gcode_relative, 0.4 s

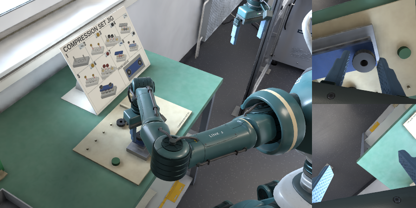R 416 17 326, 0 0 -100, 0 100 0, 110. L 319 477 97, -1 1 -100, -11 99 1, 46. Base. Camera -366 798 933, 65 -35 -67, -43 -90 5

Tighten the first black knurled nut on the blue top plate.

T2 G91 G1 X0.0 Y0.0 Z0.0 A0.3 B-0.4 C47.1 S46.4
